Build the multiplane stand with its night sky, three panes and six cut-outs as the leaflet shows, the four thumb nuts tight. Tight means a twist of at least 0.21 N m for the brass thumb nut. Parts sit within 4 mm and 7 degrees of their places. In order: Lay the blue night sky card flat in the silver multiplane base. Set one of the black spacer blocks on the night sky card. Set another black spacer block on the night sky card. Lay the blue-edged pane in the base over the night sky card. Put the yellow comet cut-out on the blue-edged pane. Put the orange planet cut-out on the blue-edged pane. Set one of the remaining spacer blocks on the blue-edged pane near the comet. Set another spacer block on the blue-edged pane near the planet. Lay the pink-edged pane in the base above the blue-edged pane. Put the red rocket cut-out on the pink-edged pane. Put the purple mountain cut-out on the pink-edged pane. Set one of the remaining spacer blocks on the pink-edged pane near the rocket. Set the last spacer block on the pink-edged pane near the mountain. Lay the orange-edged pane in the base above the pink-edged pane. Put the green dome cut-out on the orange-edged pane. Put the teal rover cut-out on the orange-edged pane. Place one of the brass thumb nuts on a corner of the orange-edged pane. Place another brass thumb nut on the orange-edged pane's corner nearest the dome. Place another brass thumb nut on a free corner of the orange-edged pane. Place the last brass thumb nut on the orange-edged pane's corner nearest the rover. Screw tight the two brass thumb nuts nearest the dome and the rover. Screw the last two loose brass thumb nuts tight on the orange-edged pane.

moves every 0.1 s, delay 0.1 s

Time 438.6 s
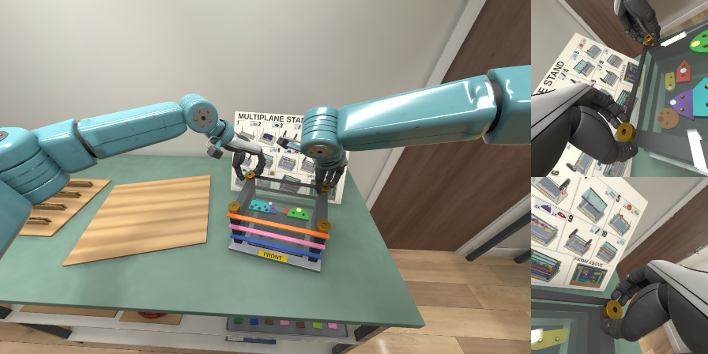C540 R541585341500600500570500572031t515523624i524570625m507570626e583513286 L489585355499600501418499442032t515477625i524430626m507430626e410538301 E504539

R500500500500455500500e537505483 L501500500500454499500
R500500500500452500500 L500499501500451500500
R501500500500449500500e534509481 L500499501500448500500
R501500500500452500500 L501499500500451500500
R501500500499457501500 L500500500500456500500
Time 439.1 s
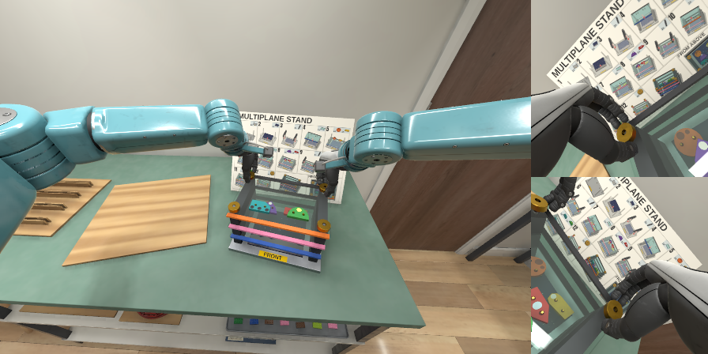C540 R541584341501600500488500599031t515524624i524570625m507570626e602516277 L489584355500600500493500400032t515477625i524430626m507430626e419531303 E504539

R500501501499460501500 L499501500500459500500
R500500501501462500500e510526500 L500501500500461500500
R500500501501463500500e507536505 L501500500500463500500
R500500500500461500500e500542510 L500500500500462500500
R501501500500456500500e490542516 L500500500500457501500e544501497
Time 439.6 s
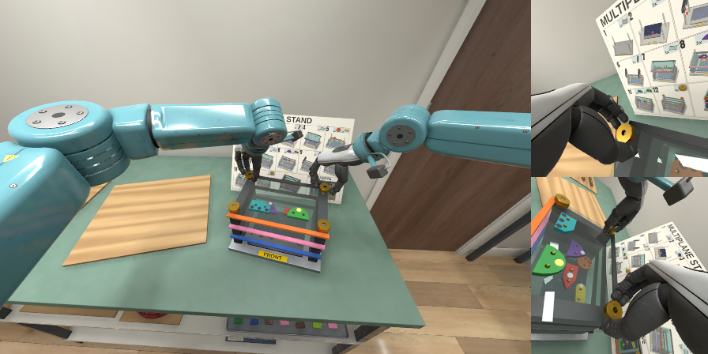C540 R540584341500600500424500565031t515524624i524570625m507570626e609528275 L489585355500600500564500423032t515477625i524430626m507430626e438532306 E504539

R501501500500453500500 L500501500500454501500e551501495
R500501500500459500500 L500500500500460500500
R499499499501469500500 L500498500501470500500
R499499499501483500500 L499499499501484500500
L500500500500495500500
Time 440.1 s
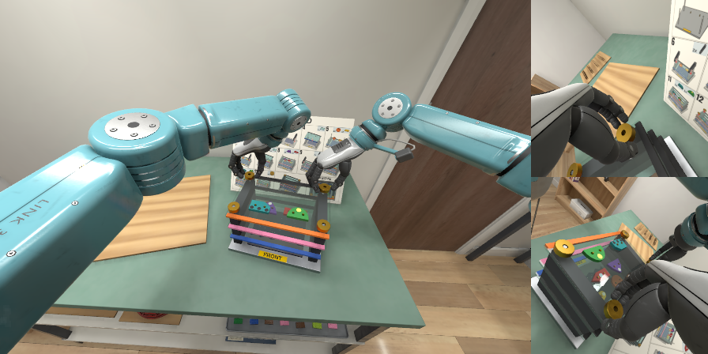C540 R541584340499600500400499497031t515524624i524570625m507570626e600541284 L489584355500600500599500486032t515477625i524430626m507430626e460534303 E504539

R500500500500499499500
hold
hold
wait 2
R500500501t500505500i500495500m499494500 Lt500494500i500506500m500506500
hold
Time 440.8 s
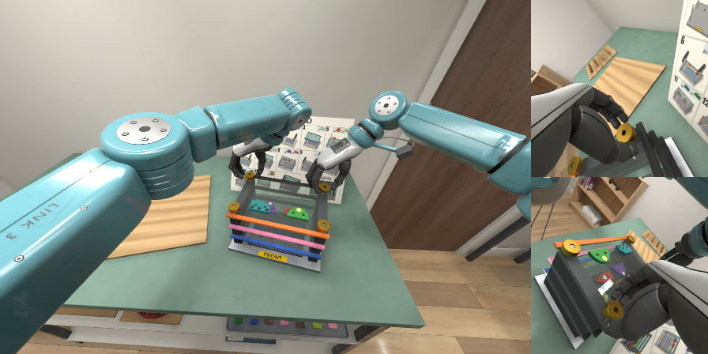C540 R541584340500600500400500492031t515524624i524570625m507570626e599541285 L489584355500600500600500490032t515477625i524430626m507430626e462535303 E504539

Rt500505500i500494500m500494500 Lt500494500i500506500m500506500
Rt500501500i500499500m500498499 Lt500498499i499502499m499501499
Rt500505499i500498499m500497498 Lt500493498i499503499m499503498
Rt501510497i499496498m500495497 Lt501488497i499505499m499505498
Rt501513496i499494498m500493497 Lt501486497i499506499m500506498
Li499506498
Rt500511497 Li499506498
hold
R500500500500505500500 L500500500500504500500
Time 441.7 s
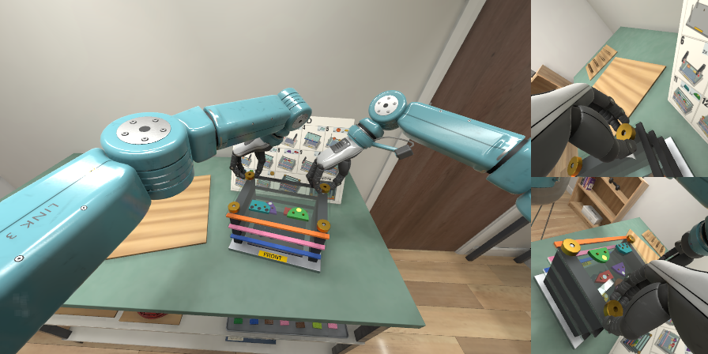C540 R541584341500600500400500492023t516528624i524565625m507566625e599541285 L489584355500600500599500490023t515473625i524435625m506435625e462535303 E504539

R500500500500513500500 L500500500500512500500
R500500500500525500500 L500500500500525500500e470489505
R500500501500539500500 L500500501500539500500e459481505
R501500501501546500500 L499500500500546500500
R501500501501545500500 L499501500500546500500
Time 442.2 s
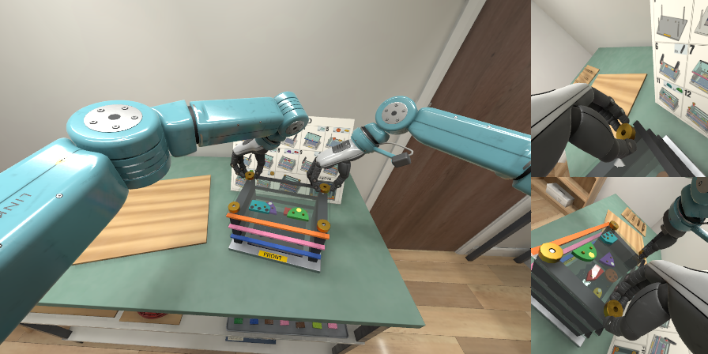C540 R541585341500600500404501528023t515527624i524565625m507566625e606539280 L489584355500600500590500456023t515473625i524435625m506435625e451530305 E504539

R501500501500543500500 L500501501499544500500
R501500500500543501500 L500500501499543500500
R501500500500543501500e496493502 L500501501500542500500
R501500501500546500500 L500501501500545500500
R501500501500549500500 L500501501500548500500t499487497
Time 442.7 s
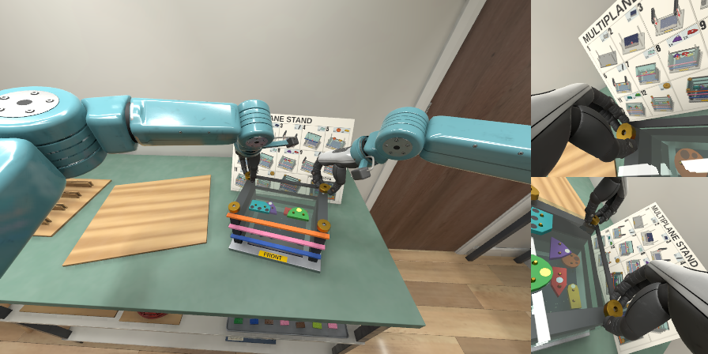C540 R541585341500600500454500589023t515528624i524565625m507566625e610532275 L489585355499600500528500404023t516473625i524435625m506435625e428528305 E504539

R501500501500551500500 L500501500500550499500e463507491
R501500501500552500500t502511498m499493498 L500501500499551499500
R501500501500549500500e463493522 L500501501499549500500
R501500500500546500500e462491519 L500501501500545499500
R501500500500544500500 L500501501500543499500
